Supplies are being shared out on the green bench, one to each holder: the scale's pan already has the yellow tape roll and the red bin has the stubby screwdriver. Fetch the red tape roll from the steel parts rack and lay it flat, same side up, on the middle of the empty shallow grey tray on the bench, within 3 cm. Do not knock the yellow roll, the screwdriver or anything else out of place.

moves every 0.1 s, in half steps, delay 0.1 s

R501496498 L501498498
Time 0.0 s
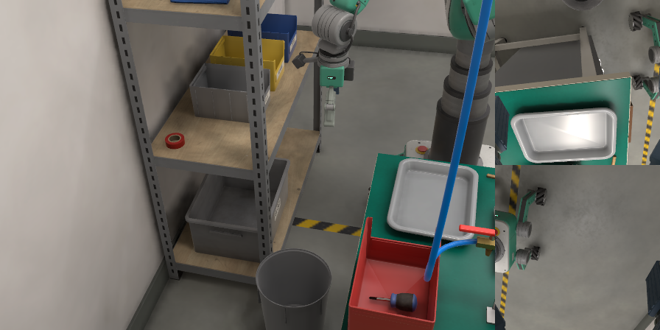C540 R574706770500600500520500598116e649648810 L538712545500600500520500598116e588601583

B503496496
B510485487
B518471475
B525459467
B527456464
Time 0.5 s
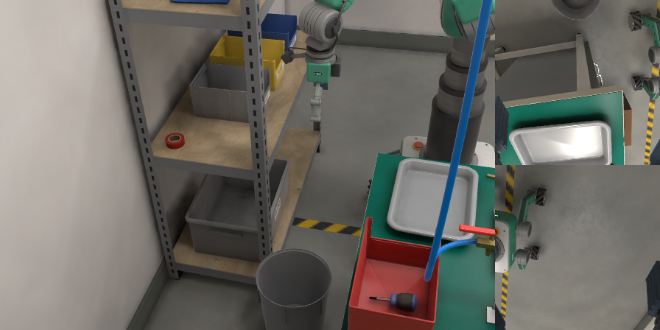C540 R577705784500600501526499597116e655648821 L527713561500600501526499597116e580600599

B524460468
R506498501 B517473476
B508489488
hold
hold
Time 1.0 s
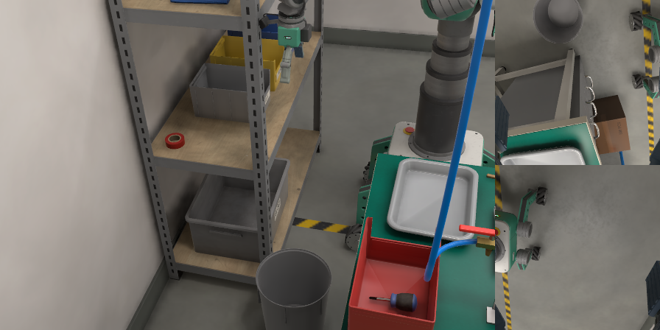C540 R583707807500600499533501594116e661647834 L517711588500600499533501595116e571601617

hold
hold
hold
hold
hold
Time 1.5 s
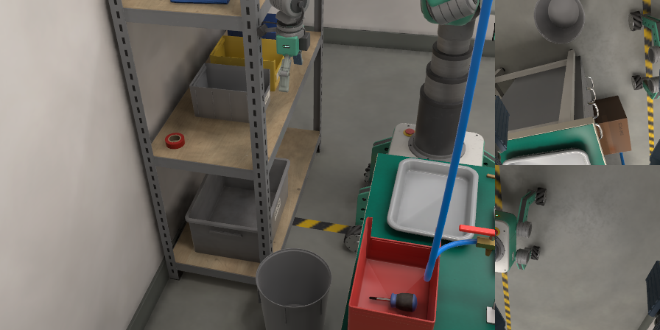C540 R582706803500600500533500594116e662648833 L517712585500600500533500595116e571601617

hold
hold
hold
R502498497 L502502497 B500500500
R502506497e496510500 L501508498e496512502
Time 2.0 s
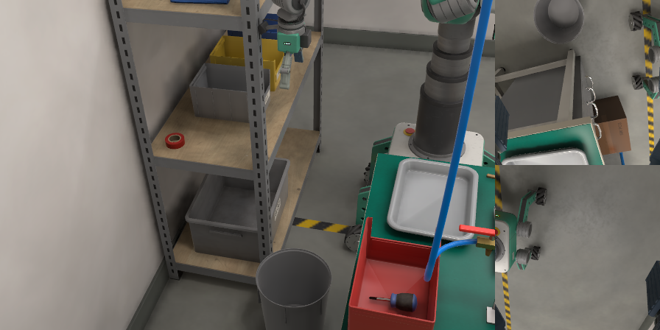C540 R582706804500600500533500594116e662648834 L517712586500600500532500595116e571601617

R501518498e496522500 L503518499e496524502
R503530499e497534498 L501530498e499536502
R501540498e497540498 L501540498e497544501
R501548498e496546500 L501550498e494550499
R501552498e496548500 L501554498e489550499
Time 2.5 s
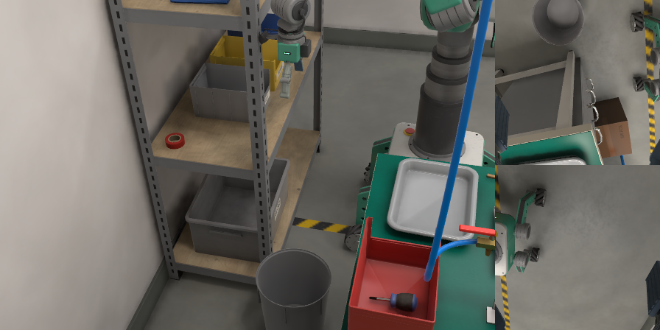C540 R582716804500600500533500594116e662657834 L517721586500600500532500595116e571609617

R501548498e497544501 L501550498e491548500
R501540498e497540498 L501540498e497544501
R501536498e497540498 L503536499e501544503
R504538498e498544499 L501538498e499546502
R503540499e497546501 L501542498e496548502
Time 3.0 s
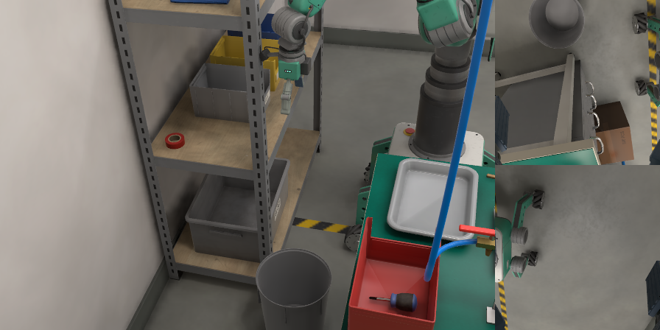C540 R582728804500600500533500594116e662668834 L517733586500600500532500595116e571621617

R501542498e497544501 L501544498e495546502
R501540498e496542500 L503542499e497544501
R501540498e496540500 L501540498e497544501
R501540498e497542498 L501540498e497546501
R501540498e497542498 L501540498e496546502
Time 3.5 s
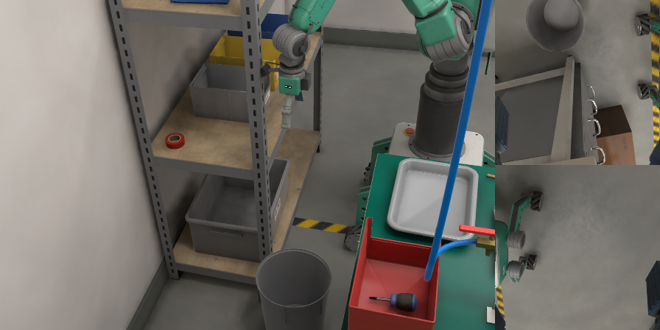C540 R582739804500600500533500594116e662679834 L517745586500600500532500595116e571632617

R501538498e498542499 L501540498e499544502
R501538498e498542499 L501540498e497544501
R502540497e497544501 L501542498e497546501
R501540498e497544501 L501542498e496546502
R503540499e498542499 L501540498e496546502
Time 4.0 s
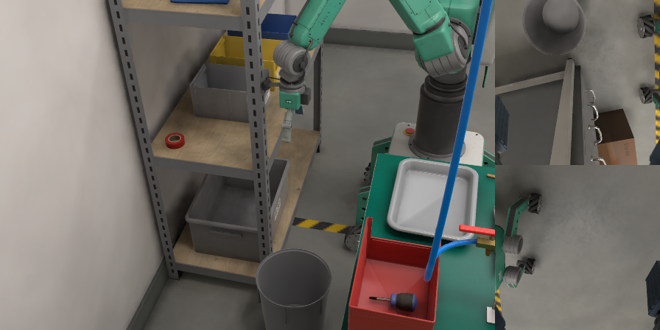C540 R582750804500600500533500594116e662691834 L517756586500600500532500595116e571644617

R503534499e498540499 L501534498e501544503
R501526498e498536499 L501526498e504540505
R501512498e497524498 L503514499e502526504
R501502498
L501500498
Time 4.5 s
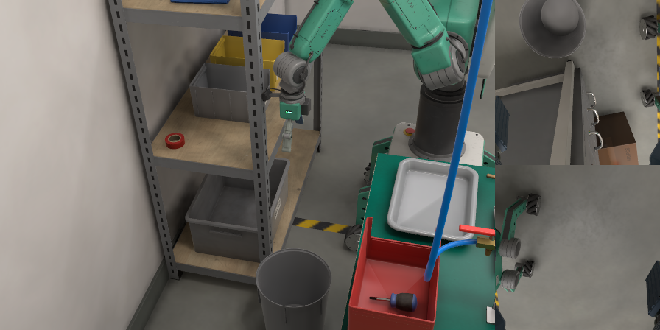C540 R582756804500600500533500594116e662698834 L517762586500600500532500595116e572651617

hold
hold
hold
L510508522501492503474
L519518548502482504500
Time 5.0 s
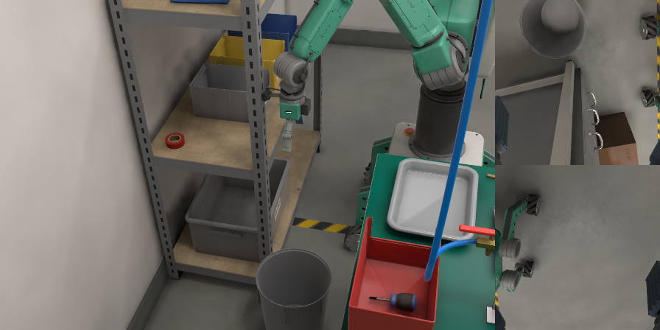C540 R582756804500600500533500594116e662698834 L517763587499600500531500595116e572651618

L521528572502474505500
L517534583501468507500
L509540586502464508500
L498540581502464508500
L484542573501464510500e482530564
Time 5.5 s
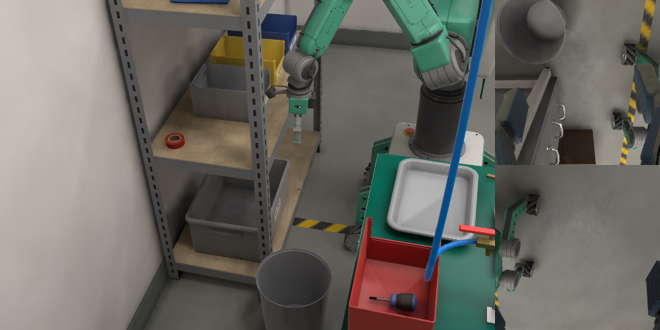C540 R582757804500600500533500594116e662698834 L520772608493600500503500600090e573653632

L469542570501464510500
L451542566500464512500
L433540561499468513500
L417538554498474515500
L405530545498482515500e460560542
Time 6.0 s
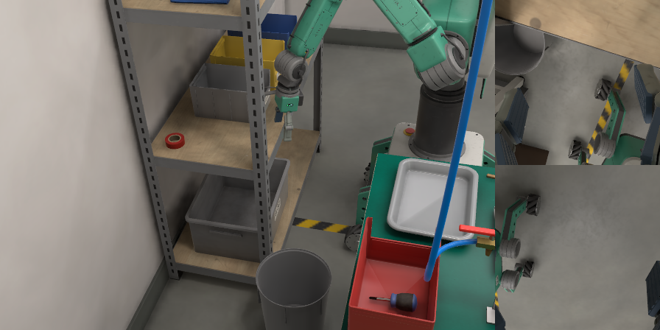C540 R582757804500600500533500594116e662698834 L506783625484599495473501596090e566665649

L399522537497490514500e460560530
L393516527496496516500e459560523
L390510520496502516500e459560516
L387502516497508517500e458558506
L386496511498514515500
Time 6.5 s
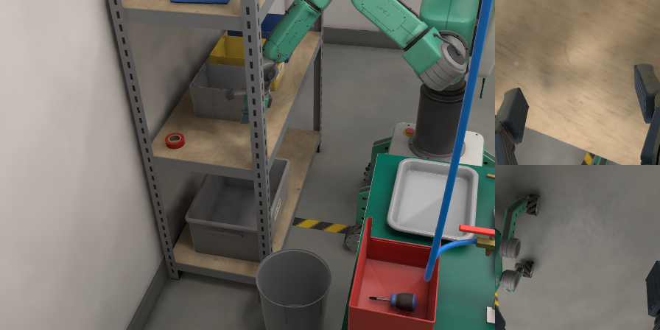C540 R582757804500600500533500594116e662698834 L478788633472596491470500596090e555680654

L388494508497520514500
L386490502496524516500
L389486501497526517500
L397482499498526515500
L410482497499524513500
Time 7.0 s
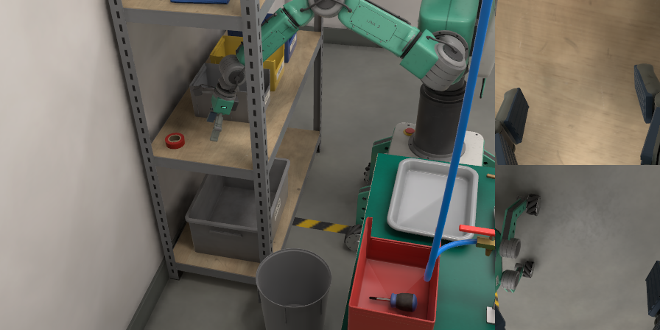C540 R582757804500600500533500594116e662698834 L450786635460591496489500599090e544692647

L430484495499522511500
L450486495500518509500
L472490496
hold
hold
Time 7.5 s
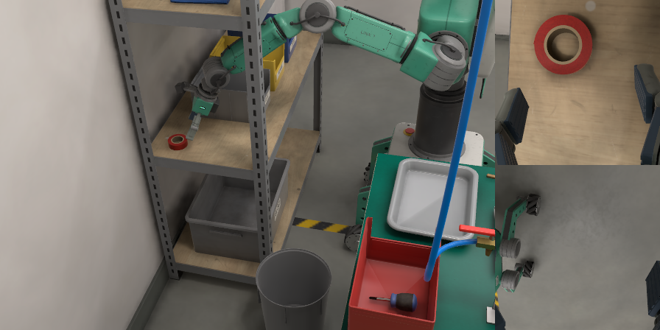C540 R582757804500600500533500594116e662698834 L439785635455589501501500600090e539698640

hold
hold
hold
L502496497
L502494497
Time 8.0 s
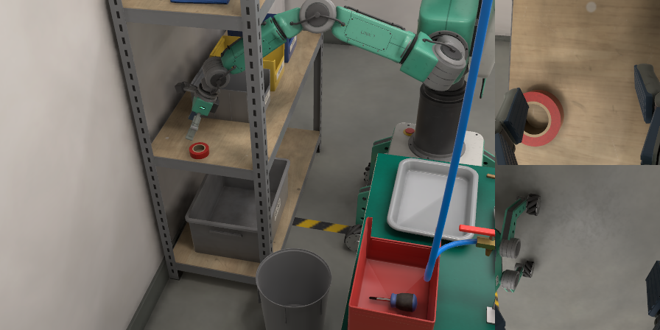C540 R582757804500600500533500594116e662698834 L439784635454589500501500600090e539697640

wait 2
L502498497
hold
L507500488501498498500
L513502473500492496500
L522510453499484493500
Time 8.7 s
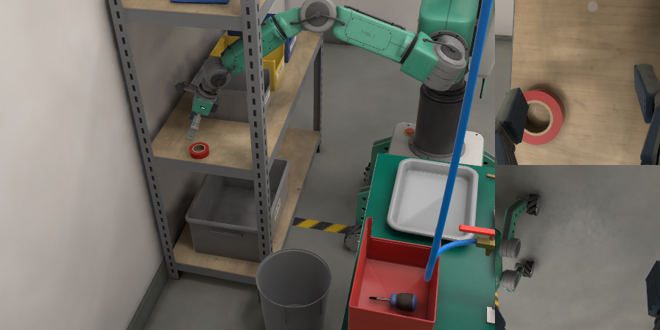C540 R582757804500600500533500594116e662698834 L440784633455589500500500600090e540697640

L529520441500480491500e498508499
L528528442501480489500
L522532457502486492500
L513530473500492496500
L507524488
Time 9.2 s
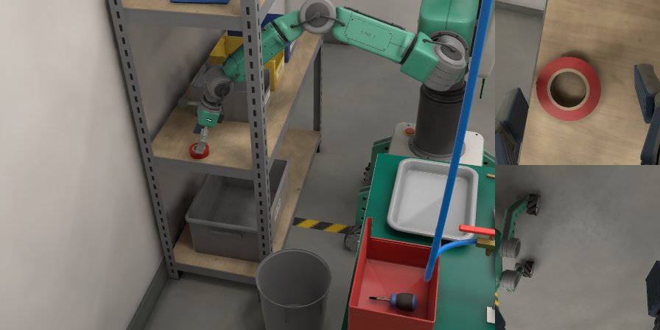C540 R582757804500600500533500594116e662698834 L445791621462592495486499599090e538699638

L503514495500498500500
hold
hold
L501498498500500500461
hold
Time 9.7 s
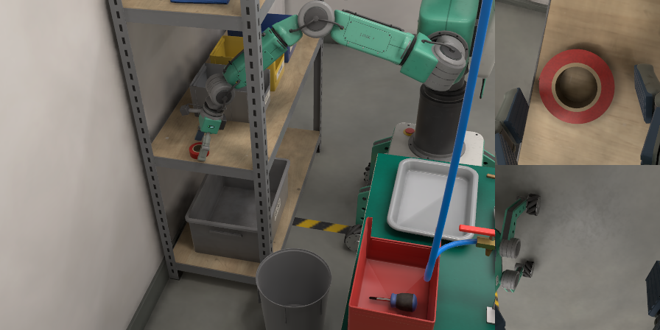C540 R582757804500600500533500594116e662698834 L446794620462593494484500599090e538700638

hold
hold
hold
hold
L503494499
L504482500
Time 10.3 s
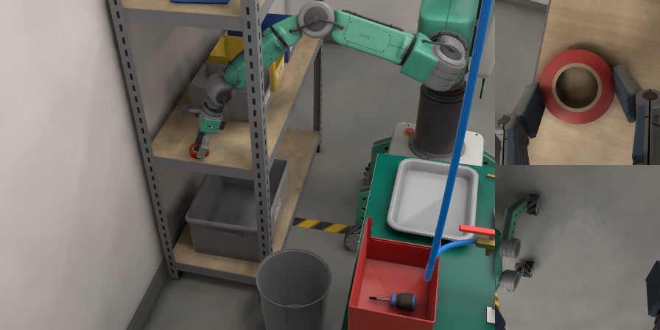C540 R582757804500600500533500594116e662698834 L446794620463593494484500599060e538700638

L507466499
L507456499
L505456498
L505472498
hold
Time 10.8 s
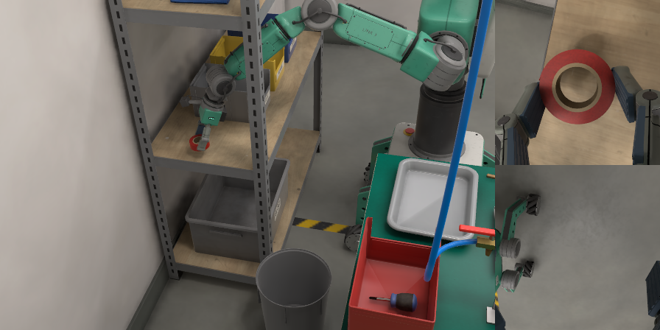C540 R582757804500600500533500594116e662698834 L447785621462592494484500599060e540694639

hold
hold
L527494506
L557490514500498500500
L589484521
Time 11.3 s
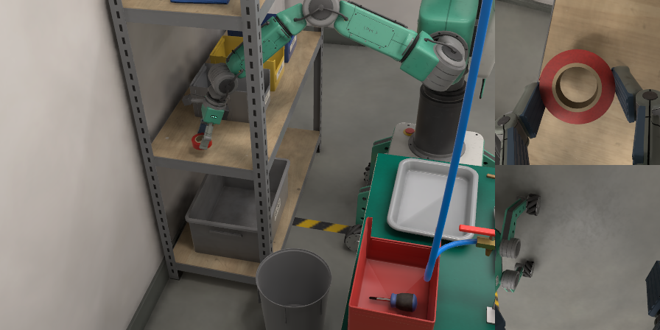C540 R582757804500600500533500594116e662698834 L452785622462592494484500599060e543689641

L606484523500496500500
L615484519500494500500e558432531
L617482516501494498500e560436527
L616480511501492498500e562438517
L617478504501490498500e563442510
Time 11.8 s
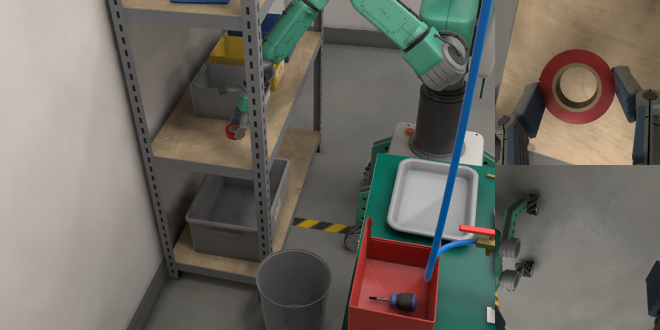C540 R582757804500600500533500594116e662698834 L481781627462592492479500598060e559670646

L616476494501488498500
L615472484501488498500
L611470471501486498500
L605468456499482497500
L593464438499478497500
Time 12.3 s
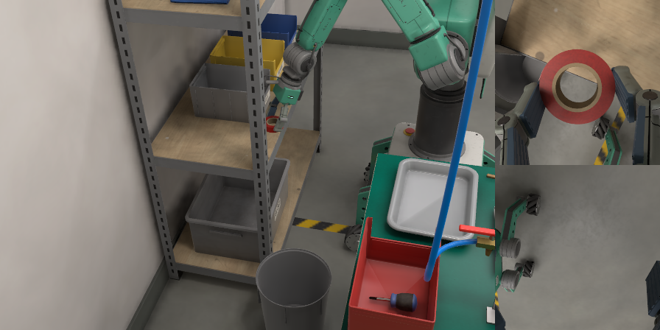C540 R582757804500600500533500594116e662698834 L510774623463592488468500595060e576655643

L581460422500476500500
L567460409500474500500
L554460400500472500500
L544460394501472498500
L537460390501472498500
